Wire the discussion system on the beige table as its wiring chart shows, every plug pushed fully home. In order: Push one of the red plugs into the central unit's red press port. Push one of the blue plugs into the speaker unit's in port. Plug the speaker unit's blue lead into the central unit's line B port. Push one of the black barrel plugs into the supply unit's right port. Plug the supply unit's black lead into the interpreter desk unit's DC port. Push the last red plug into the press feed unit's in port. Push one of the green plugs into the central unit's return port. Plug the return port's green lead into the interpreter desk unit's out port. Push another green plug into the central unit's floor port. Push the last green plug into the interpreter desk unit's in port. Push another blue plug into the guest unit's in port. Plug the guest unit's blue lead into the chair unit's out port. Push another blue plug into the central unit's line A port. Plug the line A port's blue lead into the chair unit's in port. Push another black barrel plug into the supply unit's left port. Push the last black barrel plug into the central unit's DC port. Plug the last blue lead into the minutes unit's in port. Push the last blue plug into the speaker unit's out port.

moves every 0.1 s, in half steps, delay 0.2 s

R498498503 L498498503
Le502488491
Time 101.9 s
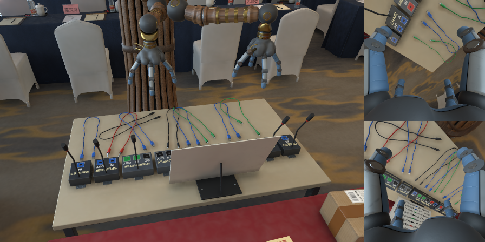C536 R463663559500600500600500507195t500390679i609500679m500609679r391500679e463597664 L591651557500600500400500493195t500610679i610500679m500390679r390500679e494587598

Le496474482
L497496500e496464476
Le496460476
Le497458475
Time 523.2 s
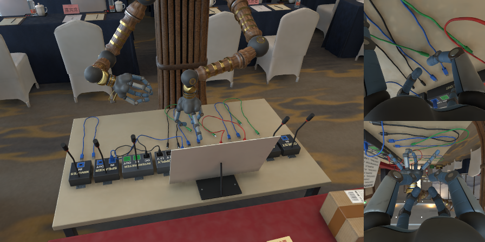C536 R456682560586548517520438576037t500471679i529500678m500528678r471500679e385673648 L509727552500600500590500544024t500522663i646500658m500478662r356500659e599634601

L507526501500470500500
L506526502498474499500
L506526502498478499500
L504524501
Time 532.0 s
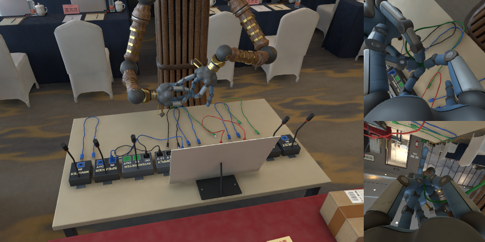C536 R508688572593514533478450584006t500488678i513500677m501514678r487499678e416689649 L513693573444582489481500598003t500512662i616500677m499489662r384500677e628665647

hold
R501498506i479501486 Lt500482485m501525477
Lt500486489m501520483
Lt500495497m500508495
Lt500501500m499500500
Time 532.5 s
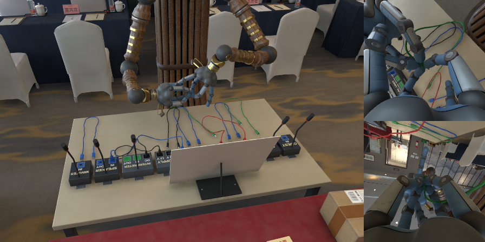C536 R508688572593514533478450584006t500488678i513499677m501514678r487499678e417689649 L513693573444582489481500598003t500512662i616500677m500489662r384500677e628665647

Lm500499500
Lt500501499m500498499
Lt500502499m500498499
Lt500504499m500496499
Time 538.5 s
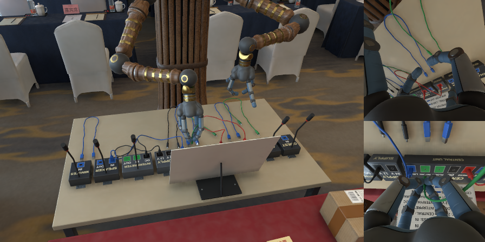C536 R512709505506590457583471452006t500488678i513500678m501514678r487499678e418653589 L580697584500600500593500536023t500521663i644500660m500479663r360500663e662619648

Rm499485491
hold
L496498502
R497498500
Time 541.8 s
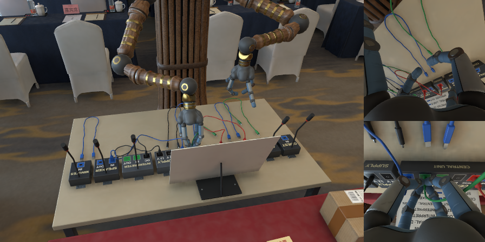C536 R512719503506590456582470451005t500489677i513500677m501514678r487499678e420655591 L580697584500600500593500536023t500521663i644500660m500479663r360500663e662619647

Rt500489502i510500502m499508501r490501501
Rt500489503i511500503m499509502r490501502
R499494502r493500502
R498472506t500493501i508500501m500508501r492500501
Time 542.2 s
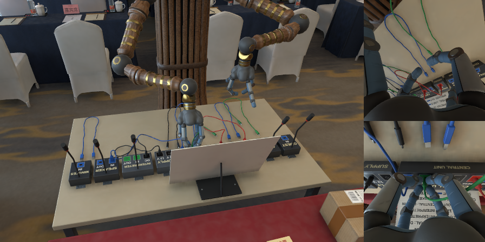C536 R512720503506590456582470451024t500478678i522500678m500522678r479500678e420656591 L580697584500600500593500536023t500521663i644500660m500479663r360500663e662618647

R497450510t500495500m500505500r495500500
R494440521i506500500
R492436532
R490432545e478486495
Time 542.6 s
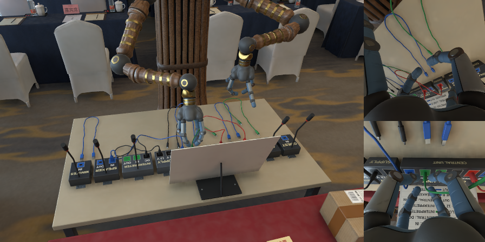C536 R512711505507590456582470451037t500472679i529500679m500528679r472500679e418654591 L580697584500600500593500536023t500521663i644500660m500479663r360500663e662618647

R486432553500496500500
R472446555504486498500i499500500
R460464550507474495500i498500500
R454472548506468492500
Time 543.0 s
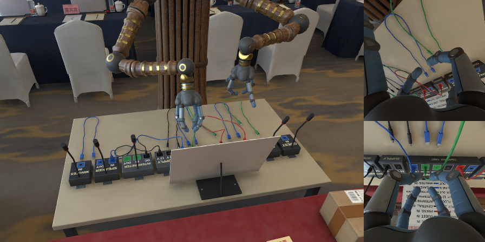C536 R508697516509590457584470455037t500471679i531500679m500528679r472500679e410653593 L580697584500600500593500536023t500521663i644500660m500479663r360500663e662619647

R454472548507466491500
R456474547507466491500
R459480542505466491500e436488539
R466484537503466490500
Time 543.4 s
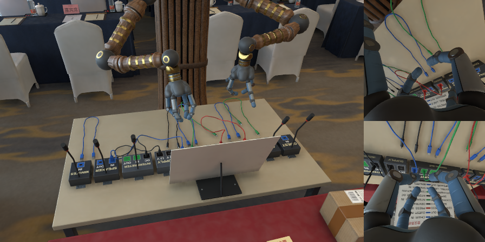C536 R500692525523590463590466473037t500471679i529500679m500528679r472500679e398653600 L580697584500600500593500536023t500521663i644500660m500479663r360500663e662619647

R468486534501466488500
R470490532501468488500
R471492530500468487500
R472494529500468487500
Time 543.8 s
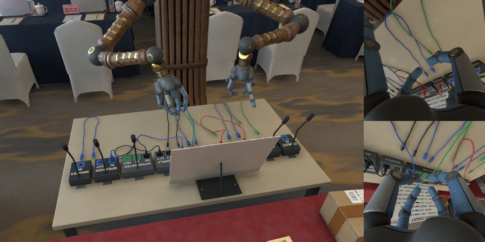C536 R493688534540588473591458499037t500471679i529500679m500528679r472500679e382651612 L580697584500600500593500536023t500521663i644500660m500479663r360500663e662619647

R475494529500468487500
R475494529497468488500
R474494530496468486500 L494500501
R475492529495468483500 L457504499500502500500
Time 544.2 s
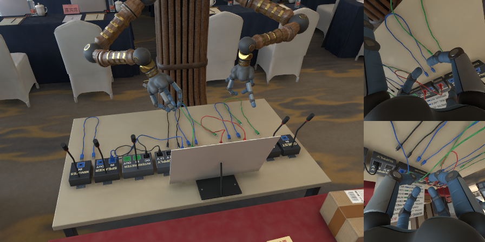C536 R488687541553583483584450521037t500471679i529500679m500528679r472500679e375651622 L580697584500600500593500536023t500521663i644500660m500479663r360500663e662619647

R473492527495470483500 L418510497500504500500e457516435
R473494527494472482500e484504533 L401514496500504500500e444518423
R473496527494472482500e487506533 L400514495500504500500
R474494530492470484500 L401512496500506500500
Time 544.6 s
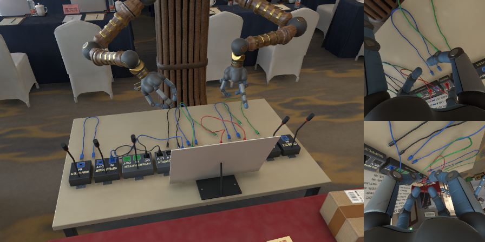C536 R483685547566575493570442542037t500471679i529500679m500528679r472500679e370653631 L565699583500600500594500534023t500521663i644500660m500479663r360500663e654622636

R477492533491472483500 L403512497
R476492530490474480500 L404512498499504502500
R478494528490474480500 L404514498499506502500
R478494528489474481500 L413520497497506500500
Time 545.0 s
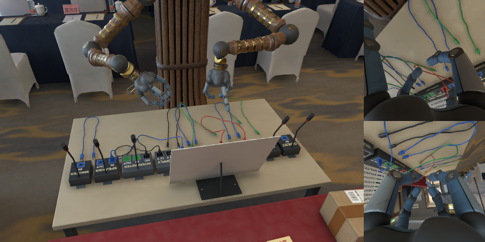C536 R477683554576564503550437559037t500471679i529500679m500528679r472500679e369656640 L543702582500600501595499531023t500521663i644500660m500479663r360500663e639627621

R479494529488474480500 L424526499e437516460
R476494530489476479500 L457516499499502502500
R481494528490478480500 L489504501
R491494518494486488500
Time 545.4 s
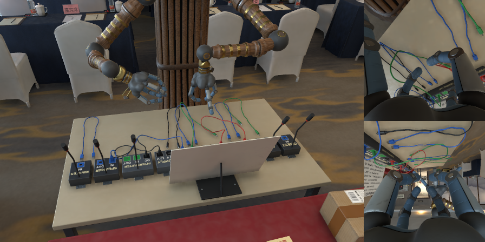C536 R472682560584552513528437573037t500471679i529500679m500528679r472500679e371661646 L527706581501600500596499528023t500521663i644500660m500479663r360500663e626630612

R499496507
hold
hold
hold
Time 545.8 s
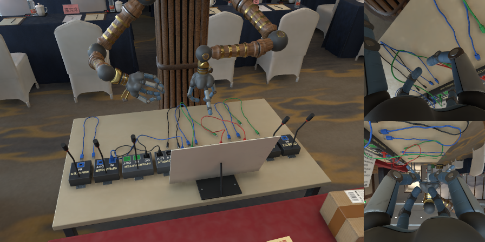C536 R470681562586548517520438576037t500471679i529500679m500528679r472500679e372662647 L527706581500600500596500528023t500521663i644500660m500479663r360500663e626631613

R502498504
L503498502
L506500502
hold
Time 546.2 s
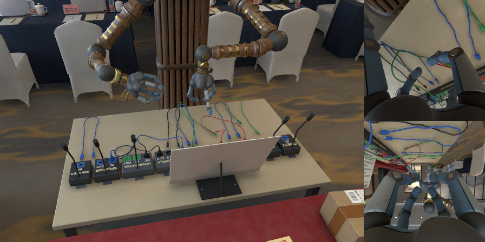C536 R470681562586548517520438576037t500471679i529500679m500528679r472500679e372662647 L527706581500600500596500528023t500521663i644500660m500479663r360500663e626631613

hold
hold
L490512471500486500500t500499499i502500498m500501499
L479528443500476500500t500496497i500500499m500506496r496500497
L479544445500480500500t500499499i502500498m500502499r494500495
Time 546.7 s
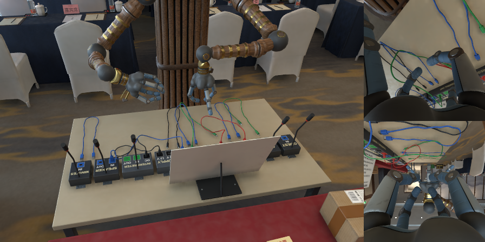C536 R470681562586548517520438576037t500471679i529500679m500528679r472500679e372662647 L527707580500600500596500529023t500521663i644500660m500479663r360500663e625632612

L487556462500490500500t500497498i501500499m500506496r497500497
L495568483497496500500t500494497i499500501m500510494r503500503e479526504
L501576496t500492495i495500504m500512492r508500506e487528510
L503574502t500502503i506500495m500495505r497500497e487532513
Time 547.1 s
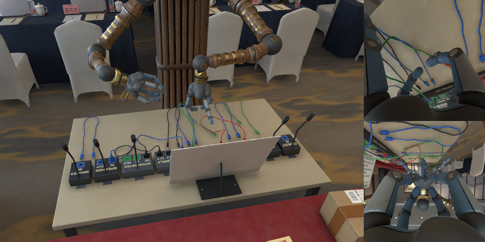C536 R470681562586548517520438576037t500471679i529500679m500528679r472500679e372662647 L523718570500600501591499541014t500518660i641500662m500484659r357500660e617637611

L503566502i506500495e489530511
L502552501i506500494e490522510
L502540501i503500497e492516507
L500520503i503500497
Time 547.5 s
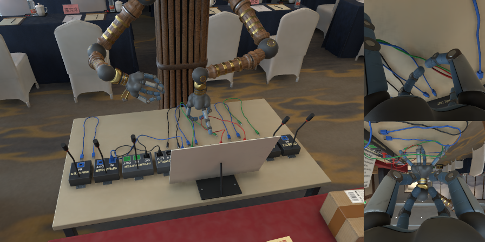C536 R470681563586548517520438576037t500471679i529500679m500528679r472500679e372662647 L523734569501600500591499541015t500518662i643500660m500483662r356500659e615643614

Li503500497
Lm500499501
Lt500498501i504500496m500502501
Lt500496501m500504501
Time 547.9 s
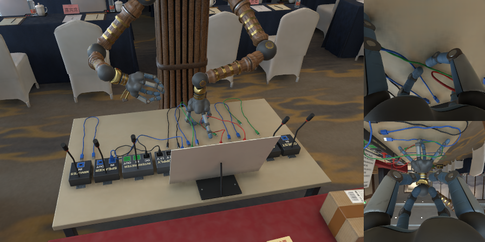C536 R470681563586548517520438576037t500471679i529500679m500528679r472500679e372662647 L523738569500600500591500541016t500518662i642500661m500482662r355500658e614644614

Lt500496501
Lt500495500m500505500
L503502502t500495500m500505500
Lt500495500m500505500
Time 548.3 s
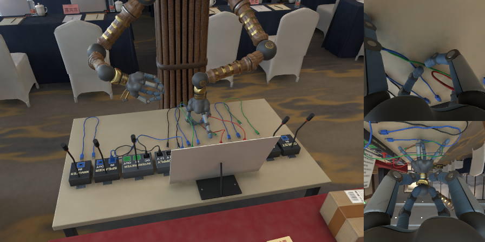C536 R470681562586548517520438576037t500471679i529500679m500528679r472500679e372662647 L523738569500600500591500541010t500514663i641500662m500485663r355500658e614644614

Lt500495500m500505500
Lt500495500m500505500
Lt500496500m500505500
Lt500500499m500501499
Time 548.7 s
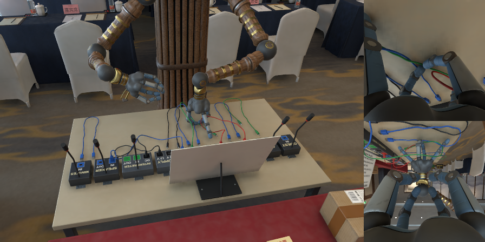C536 R470681562586548517520438576037t500471679i529500679m500528679r472500679e372662647 L523738569500600499591500541000t500508663i641500662m500490663r355500658e614644614

Lt500494495i503500497m500509493r503500503
Lt500489491i499500500m500516487r506500505
L503500505t500486489i496500504m500521483r508500506
L503486510i494500505r508500506
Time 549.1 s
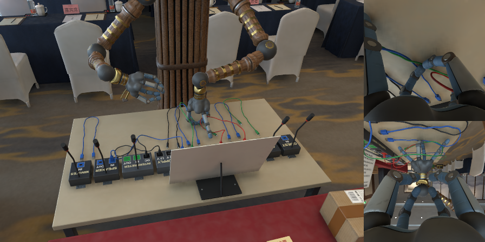C536 R470681562586548517520438576037t500471679i529500679m500528679r472500679e372662647 L523737569500600500591500541000t500507663i640500662m500490663r356500659e614644614

L503470515500498500500i493500505r508500506
L503464528500488500500i494500504r508500505
L505468542500478500500i495500503r508500505
L505480552500470500500i494500504r508500505
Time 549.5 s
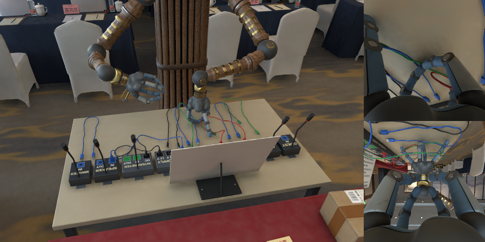C536 R470681562586548517520438576037t500471679i529500679m500528679r472500679e372662647 L523733571500600500590500543000t500506663i633500668m500491663r366500667e617644615

L505494555500468500500i493500504r508500505
L502510552501472498500r508500505e506524525
L500520546501480498500i498500501r507500503
L500514526500490500500t500493492i506500497m500514488r498500499
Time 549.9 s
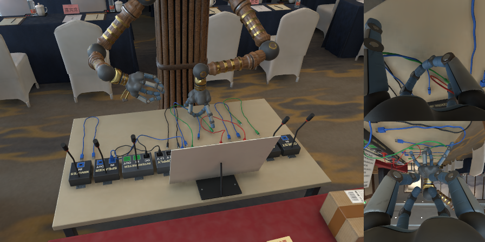C536 R470681563586548517520438576037t500471679i529500679m500528679r472500679e372662647 L524730582500600499578501562000t500506663i625500673m500491663r376500673e620649622

L501504508t500502496i515500490m500502495r484500490
Lt500509499i518500487m500494499r481500489
Lt500509500m500492500r484500489
Li509500492m500492502r488500491
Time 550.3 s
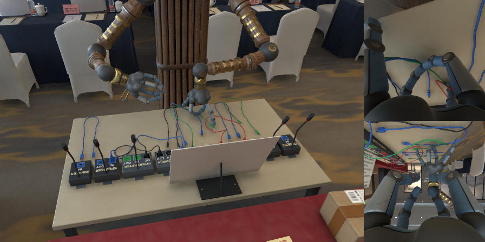C536 R470681562586548517520438576037t500471679i529500679m500528679r472500679e372662647 L524733587500600499574500567000t500508663i632500669m500491662r374500672e621651624

Lm500496501r495500495
Li505500496m500499501r495500496
L502492501t500503500i503500497m500497500r495500496
L508460496t500505500m500495500
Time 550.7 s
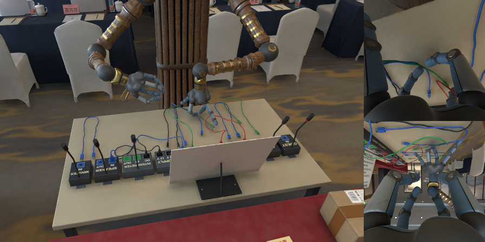C536 R470681562586548517520438576037t500471679i529500679m500528679r472500679e372662647 L524733587500600500574500567014t500517663i641500662m500483663r359500662e621651624

L519430489500498500500i505500496
L534426473500494500500i503500497
L551440458500492500500e531464494
L567452448503490500500i505500496e537462499
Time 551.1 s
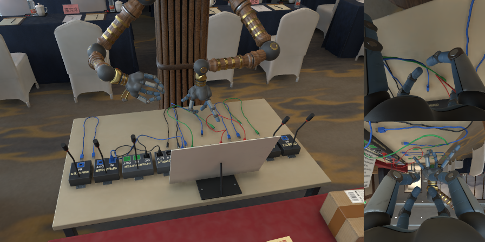C536 R470681562586548517520438576037t500471679i529500679m500528679r472500679e372662647 L526723585500600499573500568023t500522663i641500662m500479663r354500658e625646622

L574460441503488500500e536466503
L576466440500488500500e533470506
L571470442498488499500
L562488450498490499500i503500497
